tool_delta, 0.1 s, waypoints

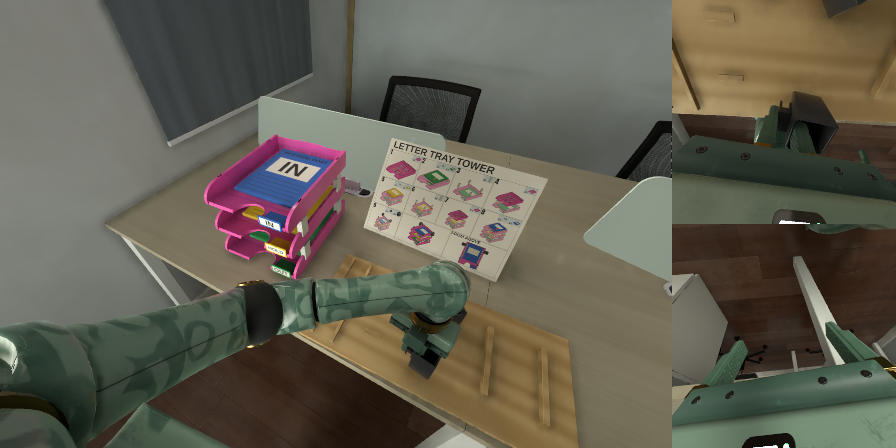R 345 680 -88, 14 91 39, -94 1 33, 110. L 156 570 224, -4 100 -5, 79 -1 -61, 17. Base. Head 20 44. Camera 1405, 0 69 72, 100 0 0

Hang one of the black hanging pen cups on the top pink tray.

R500500500 L494473476498499467484 B500501500 E497504
